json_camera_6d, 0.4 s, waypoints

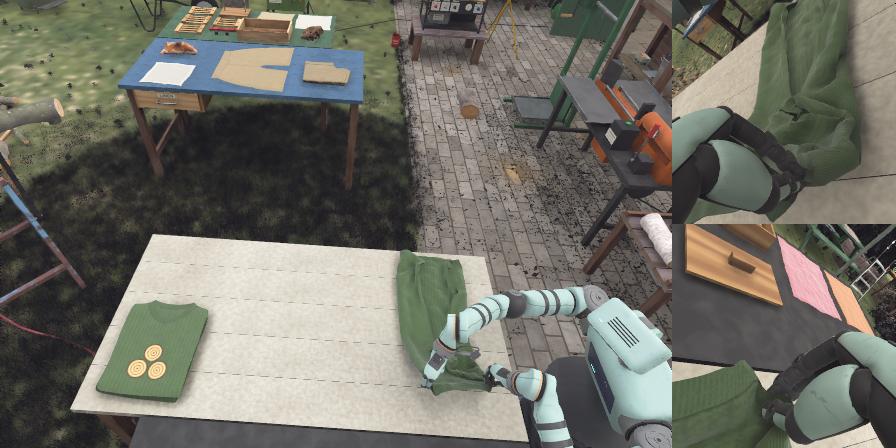R 278 473 1255, -5 71 70, -70 48 -53, 0, tips 15 36 103, 18 48 105, 7 46 104. L 471 480 1259, -4 72 70, 54 60 -59, 0, tips 12 -40 102, 18 -46 105, 2 -39 102. Base. Camera 1372, 4 -68 -73
{"right": {"position": [0.278, 0.473, 1.255], "rotation": [0.717, 0.514, -0.472, -0.696, 0.481, -0.533], "gripper": 0.000, "thumb": [0.015, 0.036, 0.103], "index": [0.018, 0.048, 0.105], "middle": [0.007, 0.046, 0.104]}, "left": {"position": [0.471, 0.480, 1.259], "rotation": [0.843, -0.346, 0.411, 0.535, 0.605, -0.589], "gripper": 0.000, "thumb": [0.012, -0.040, 0.102], "index": [0.018, -0.046, 0.105], "middle": [0.002, -0.039, 0.102]}, "base": [0.000, 0.000, 0.000]}

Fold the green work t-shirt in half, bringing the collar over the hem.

{"right": {"position": [0.281, 0.424, 1.247], "rotation": [0.718, 0.475, -0.509, -0.694, 0.438, -0.572], "gripper": 0.000, "thumb": [0.018, 0.068, 0.081], "index": [0.016, 0.022, 0.091], "middle": [0.005, 0.034, 0.098]}, "left": {"position": [0.474, 0.432, 1.251], "rotation": [0.842, -0.312, 0.441, 0.538, 0.554, -0.635], "gripper": 0.000, "thumb": [0.019, -0.072, 0.079], "index": [0.016, -0.019, 0.089], "middle": [0.004, -0.034, 0.098]}, "base": [0.000, 0.000, 0.000]}
